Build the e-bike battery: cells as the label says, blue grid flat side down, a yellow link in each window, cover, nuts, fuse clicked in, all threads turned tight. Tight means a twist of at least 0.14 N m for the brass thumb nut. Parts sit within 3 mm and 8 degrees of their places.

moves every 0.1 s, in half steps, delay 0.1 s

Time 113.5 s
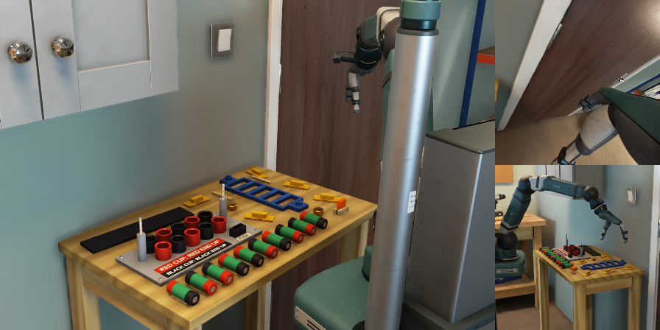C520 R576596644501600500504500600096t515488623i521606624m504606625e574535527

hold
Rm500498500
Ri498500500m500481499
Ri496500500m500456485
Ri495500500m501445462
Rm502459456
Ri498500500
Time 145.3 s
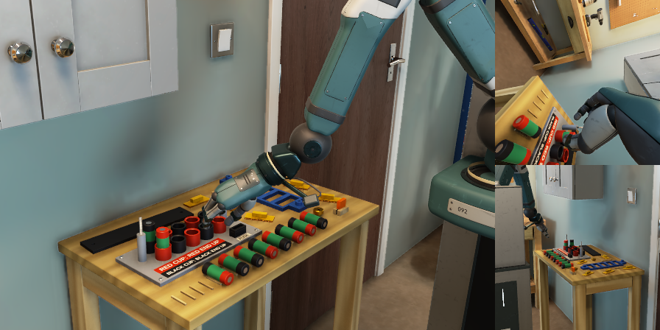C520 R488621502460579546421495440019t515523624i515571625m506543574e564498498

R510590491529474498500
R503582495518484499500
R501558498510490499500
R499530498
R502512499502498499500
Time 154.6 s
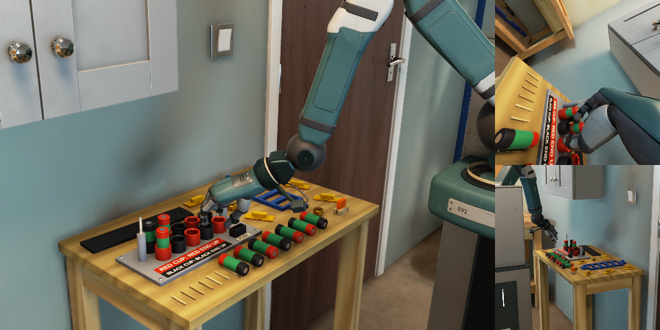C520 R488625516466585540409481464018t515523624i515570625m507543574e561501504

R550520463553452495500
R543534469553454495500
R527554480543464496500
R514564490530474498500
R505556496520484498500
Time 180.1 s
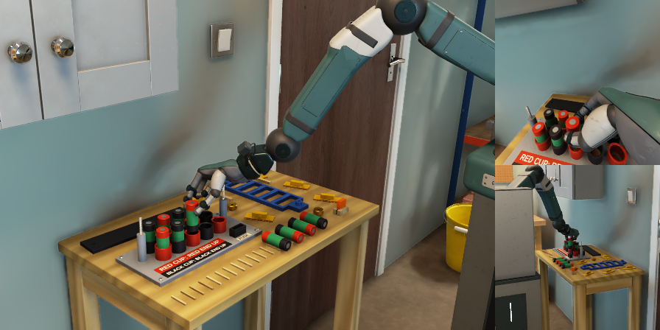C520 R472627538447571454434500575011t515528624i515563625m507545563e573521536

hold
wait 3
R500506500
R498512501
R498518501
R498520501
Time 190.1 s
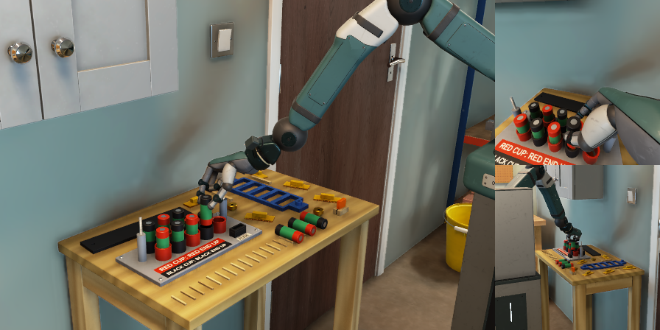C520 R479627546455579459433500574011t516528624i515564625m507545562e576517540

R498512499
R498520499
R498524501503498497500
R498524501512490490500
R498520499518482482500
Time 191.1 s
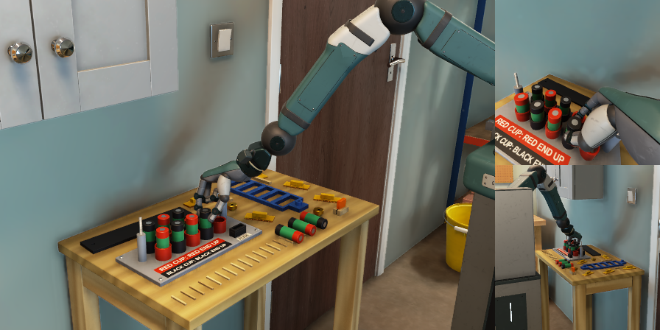C520 R478635546470588464424500565011t516528624i515564625m507545562e573521540

R500500500
Rt501510497i502490497
Rt500503499i500497499
Rt500499500i500501500
Rt500497500i500503500
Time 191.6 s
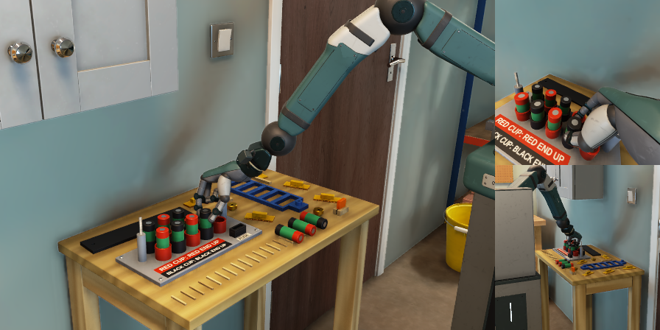C520 R478635546470588464424500565013t516527624i515565625m507545562e573521540

Rt500497500i500503500
hold
R500496500t500499500i500502500m500499503
R500480500i500502500m500499506
R500462500504496501500
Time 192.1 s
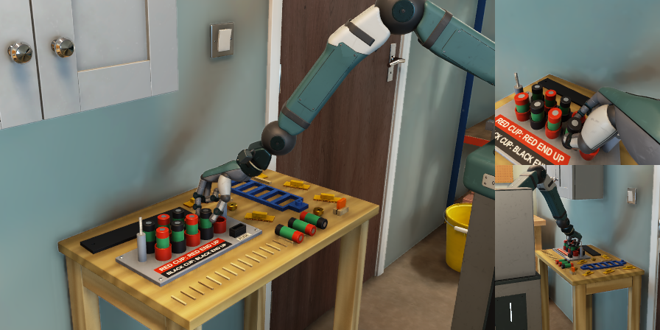C520 R478633546470588464424500565017t515525624i515569625m507544565e573520540

R501456498517484501500m499500506
R507462496530470504500t500498500i500501500m500500502
R527476494543460506500i500501500m500500502
R550488494552454506500m500500502
R566494491555452505500
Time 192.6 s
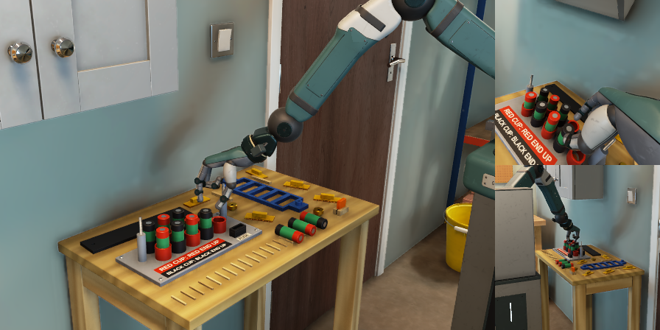C520 R484626546474595484410482540019t515523624i515571625m507544571e579513538

R572498490555454505500m500500502
R574502491556456507500m500500502
R574504491558456506500m500500502
R574504491560456506500
R574502491560458506500m500500501
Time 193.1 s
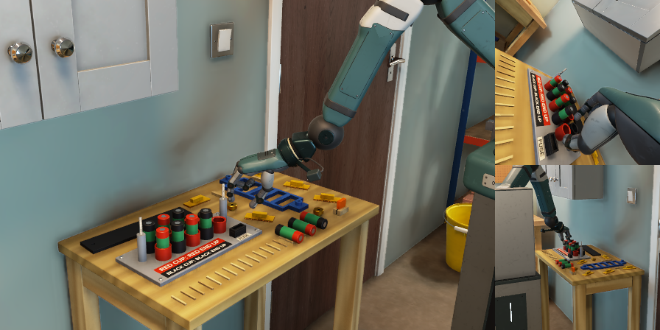C520 R502625545467592522406469488019t515523624i515571625m506544573e585506536

R575504493560460506500
R575504493562462505500
R574506496562462507500
R574510496562464507500
R570524497562466507500
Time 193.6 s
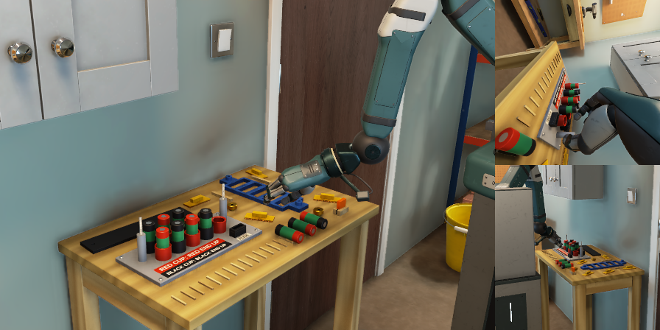C520 R521626544449568553419484444019t515523624i515571625m507544574e585505534

R562538497560470508500
R539556499550476507500
R519566501537484504500
R506558500524490504500
R502540499513494502500
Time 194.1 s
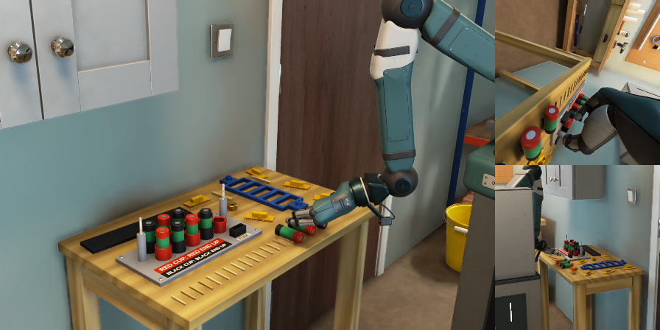C520 R530638544435542563432506427019t515523624i515571625m507544574e572522534

R500518500
hold
R500500500500500500500
hold
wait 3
R500518500498500501500
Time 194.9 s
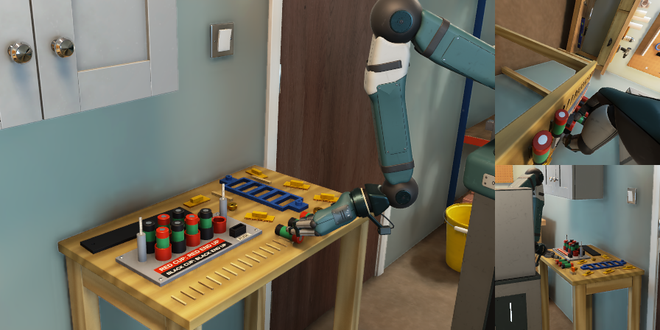C520 R530640544434540564433507426019t515523624i515571625m507544574e570525534

R500536500
R500538500499500502500
R500528500t500504500i500496500
R500514500
Ri500495500
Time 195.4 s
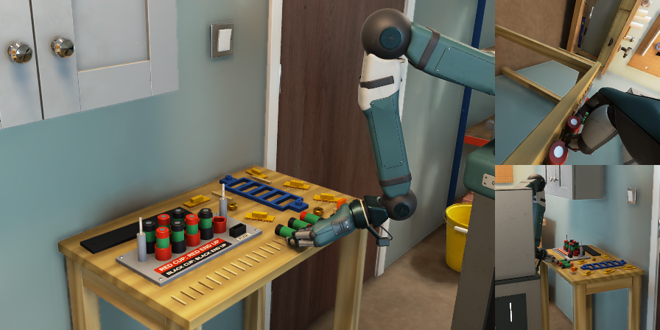C520 R530647544434540564433506426015t515525624i515568625m507544574e566534534

Rt500503500i500495500
Ri500495500
Rt500498501i500499500
Rt500504499i501495498
Rt501510498i502490497m500500497
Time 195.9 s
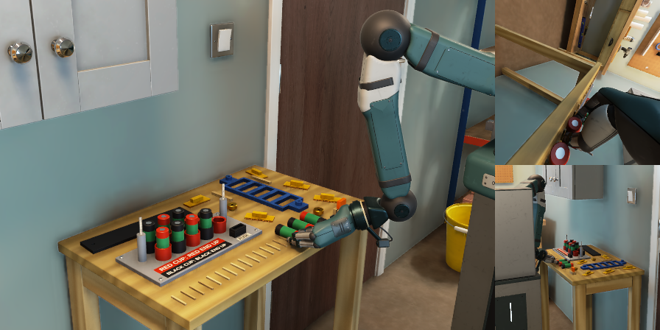C520 R530647544434540564433506426013t515526624i515564625m507544574e566534534

R500496500t501515496i502488496
R498480501498502499500m500500497
R494460502491504498500t501514496i501488496m500500497
R483448505474512495500m500500497
R467446507456522492500m500500497
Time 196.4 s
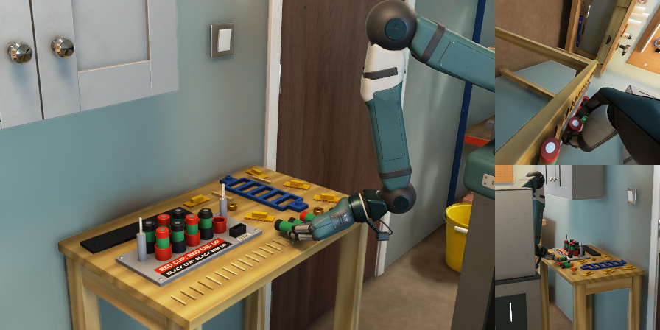C520 R528641545437546562430501429010t516528624i515564625m507544569e570525534

R457446510443530491500t501513497m500500497
R453448511439534490500
R451450512437536491500m500500497
R448454513437538491500
R446464513439540490500m500500497
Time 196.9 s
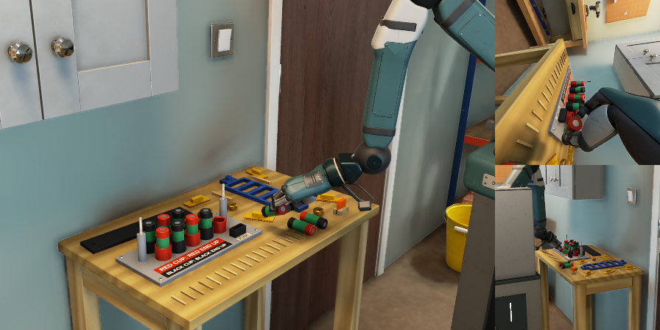C520 R517629547458580544412476459011t516528624i515564625m507544565e584506536

R444472514439542490500
R442478516441544492500
R441484519442544494500
R440490517444546493500
R440494517444548493500
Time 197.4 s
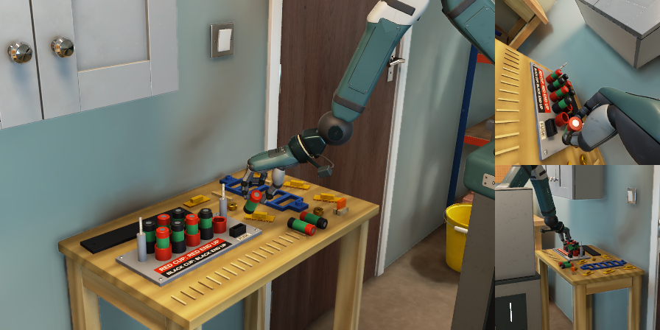C520 R502625550476597509404475510011t516528624i515564625m507544563e586505539

R439494520445548495500
R439496520446550495500
R445500518451546495500
R452502516459542495500
R468508511470530498500
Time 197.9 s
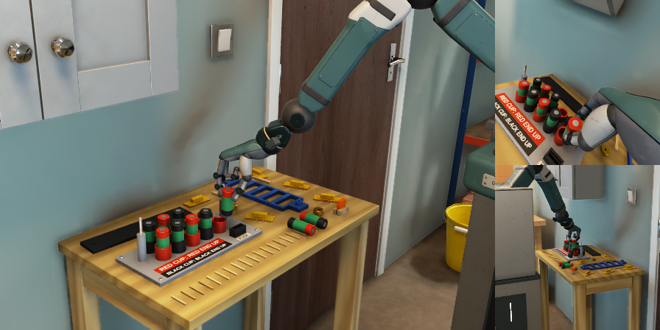C520 R488625553477594475417495556011t516528624i515564625m507544563e581510541

R481514507483518499500
R493510504492508500500
hold
hold
hold
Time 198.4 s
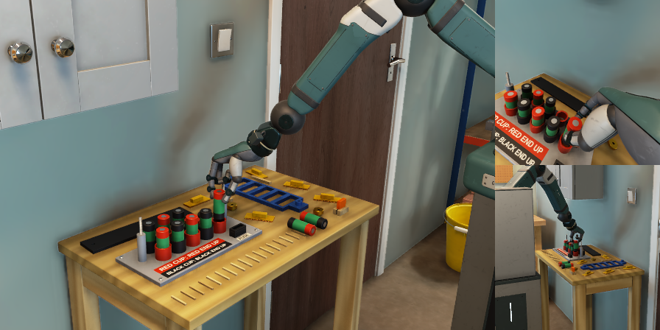C520 R485626553475592469423500563011t516528624i515564625m507544563e579513542

R500500500500500500500
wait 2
R498506501499500498500
R496512501501498496500
R496518501
R500522500
R499524498505492496500
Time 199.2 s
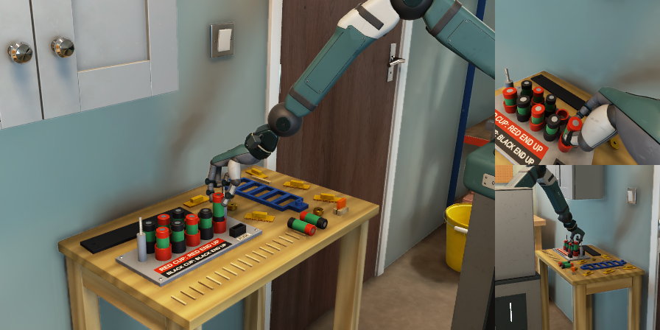C520 R485630553477592469422501563011t516528624i515564625m507544563e578515542

R498524499512484492500
R498522499512484492500
R499516498509488493500
R500508500
hold
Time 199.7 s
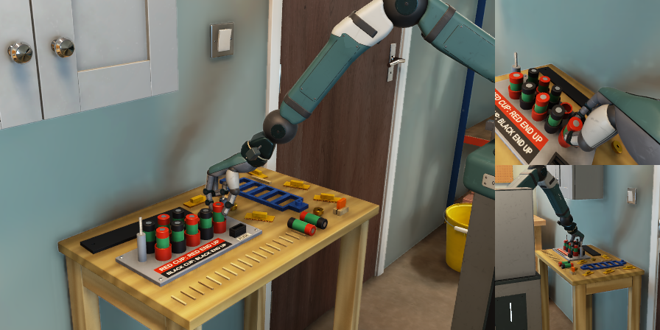C520 R485635553485596475416502554011t516528624i515564625m507544563e575518543

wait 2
R500500500t500507499i501494499m500501500
Rt501500500i500499500m500501500
Rt500498500i500502500m500499500
Rt500497500i500503500m500499500
hold
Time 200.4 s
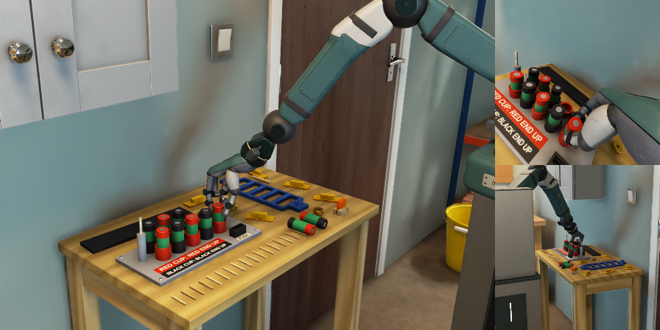C520 R485635553485596475416502554014t516526624i515565625m507544563e575518543

hold
Rt500499500i500502500m500500505
Rm500500506
R500488500i500502500m500499507
R500468500m499500506
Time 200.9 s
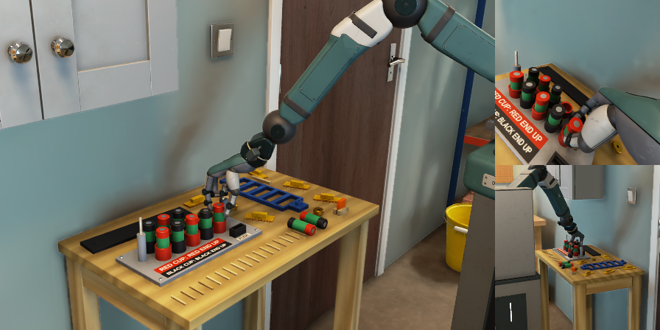C520 R485635553485596475416502554016t516524624i515569625m507543568e575518543

R502446499504494501500m499500502
R501430498513484501500m500500502
R510432491523472502500t500498500i500501500m500500502
R528444482537458504500
R546464470545448506500m500501502
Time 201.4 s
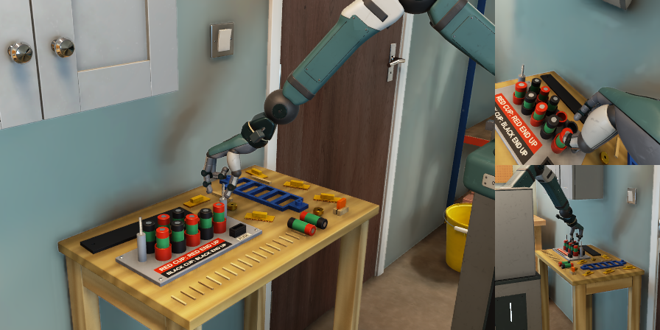C520 R486620553487598484409495541018t516524624i515570625m506543573e583508540

R556484463549442505500
R564498461551442504500
R566502460552442506500
R568502460554444507500
R568502462554444507500
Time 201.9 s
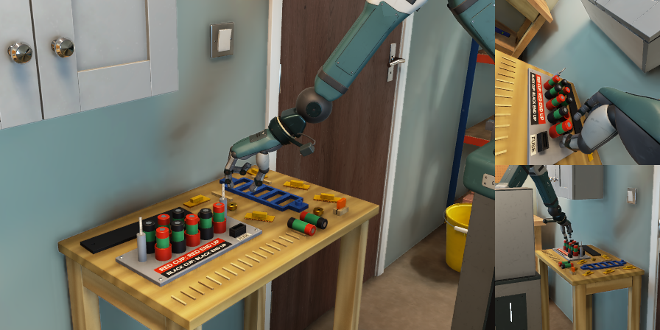C520 R501617545480596521402483487020t515523624i515571625m506544574e592499535

R566504462554446507500
R567508464557448509500
R563522467555450509500
R556544471553454510500
R540568478544464508500
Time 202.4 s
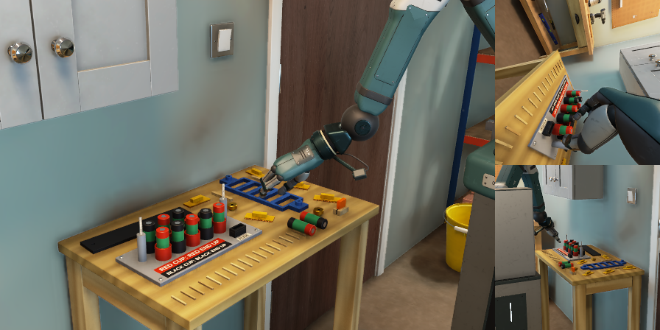C520 R517619537456575550422495438020t515523624i515571625m506544574e593498530

R520586488529476506500
R505582496518488503500
R502560499511494501500
R502534499504496501500
hold
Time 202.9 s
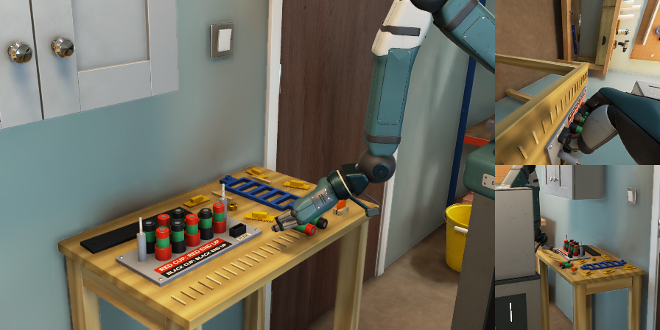C520 R521637536445562556433507426020t515523624i515571625m506544574e579512529

hold
R500498500500500500500
R500500500
B496500500
B483500500
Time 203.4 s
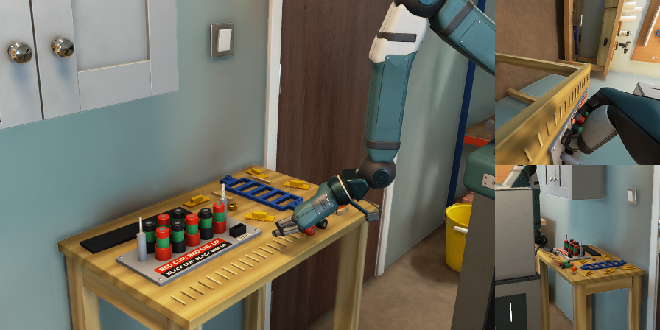C520 R521638536444561556433507426020t515523624i515571625m506544574e578513529

B467500499
B454500499
B451500499
B456500499
B469500499
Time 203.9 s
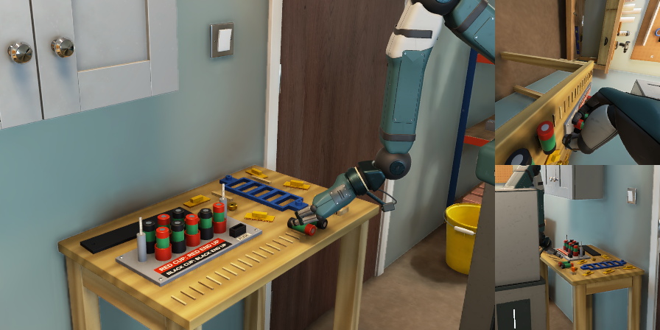C520 R535637551444561556433506426020t515523624i515571625m506544574e592513545

hold
hold
hold
hold
hold
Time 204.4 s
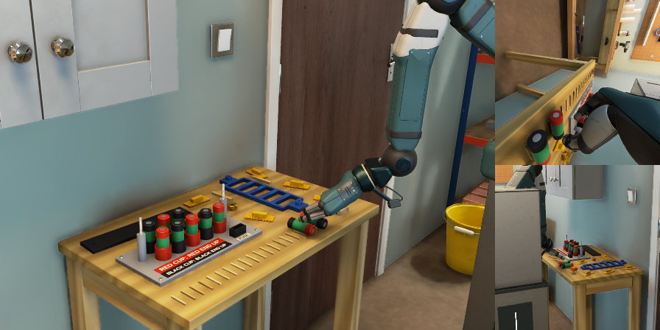C520 R537638554444561556433507426020t515523624i515571625m506544574e595513547

hold
hold
hold
hold
R499510498
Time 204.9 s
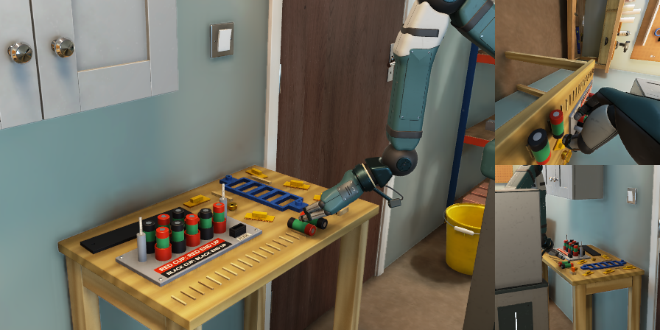C520 R538638554444561556433507426020t515523624i515571625m506544574e595513547

R501518498
hold
hold
R500500500
hold
hold
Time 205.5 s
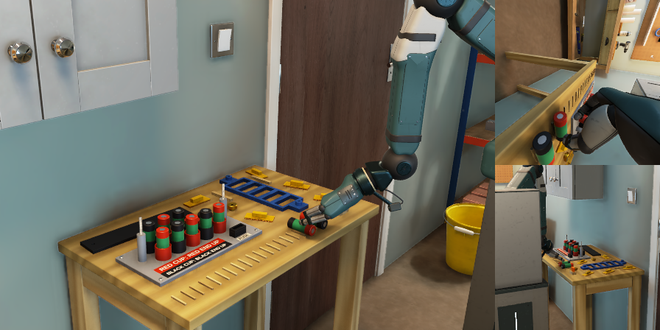C520 R538640554444561556433506426020t515523624i515571625m506544574e593515547

hold
hold
R499518498502498499500
R499536498
R500538500
R500526500t500505500i500496500
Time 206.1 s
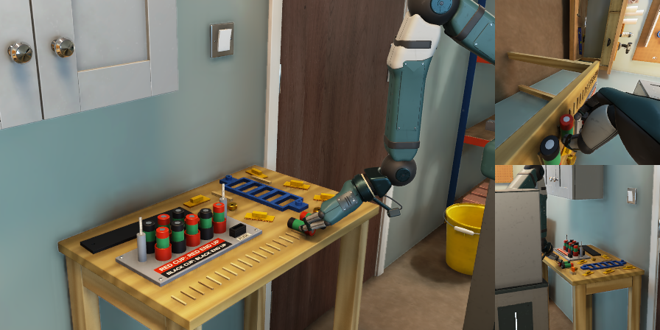C520 R537645553444561556433507426020t515523624i515571625m506544574e590520547

R500514500
Ri500496500
Rt500504500i500495500
Rt500504500
Rt500499500i500499500
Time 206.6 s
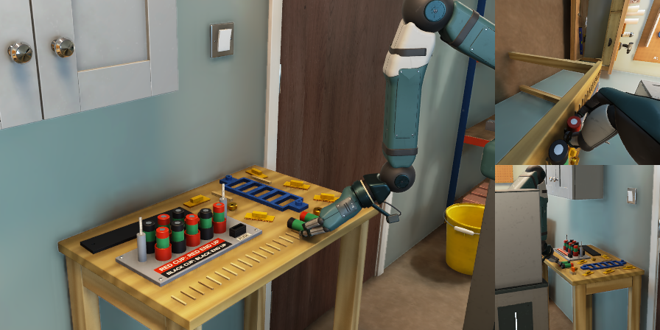C520 R537647553444561556433507426012t516528625i515566626m506544574e588522547

Rt500504499i501495499m500500499
Rt500510497i501490497m500500497
R500498500499502498500t501515496i502486496
R494486500488508493500m500500497
R487474499476518488500t501514496i502487496m500500497
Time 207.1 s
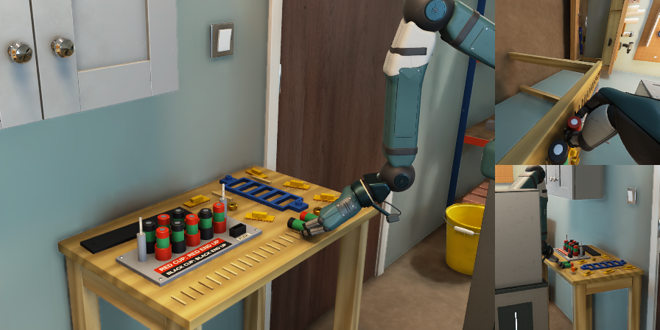C520 R537646553447564555432506427010t515529624i516564625m507544571e589520547

R481458499462528484500m500500497
R474444497453536482500m500500497
R463426494450540485500m500500497
R451412489451542489500
R444402485450542493500m500500497
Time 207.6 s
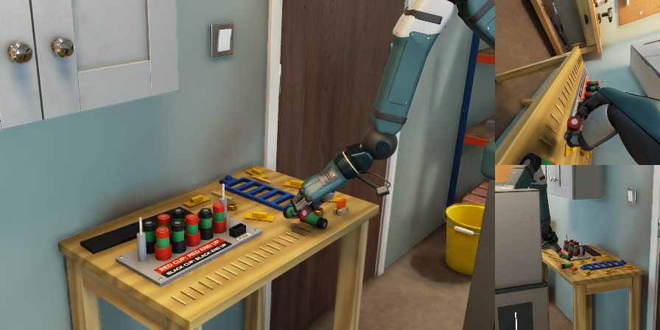C520 R530632551471588538413492452010t516529624i516565625m507544566e602504548

R437402485451542497500
R423416491449546498500
R406438500449548498500m500501498
R390468509451548497500
R384492515454548499500
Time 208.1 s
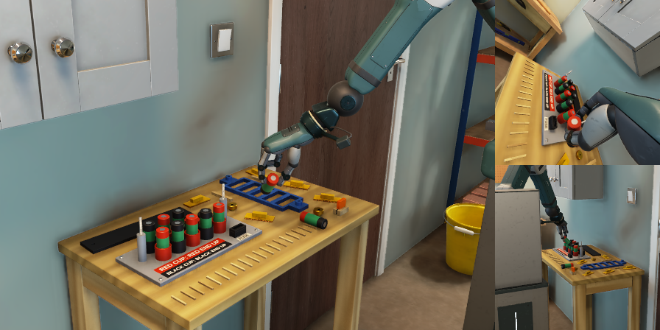C520 R509613549483598505402483497010t515530624i516565625m507545563e606501549

R383504519456546500500
R383506519456546500500
R387506520458544499500
R397508517461542501500
R421520514462540507500
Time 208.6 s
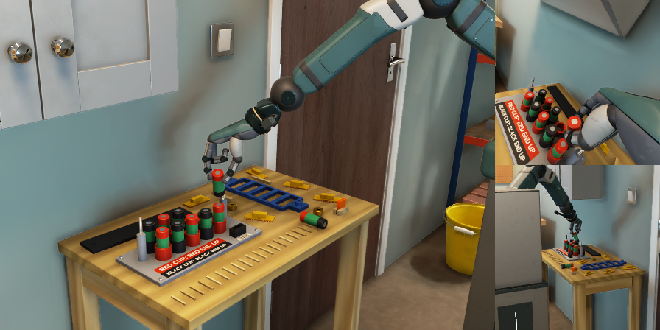C520 R480614552480595475409492541010t515530624i516565625m507545563e591518552

R445536512463538510500
R471552506466534514500
R485556504469530515500
R495546504477522513500
R499530502484514509500
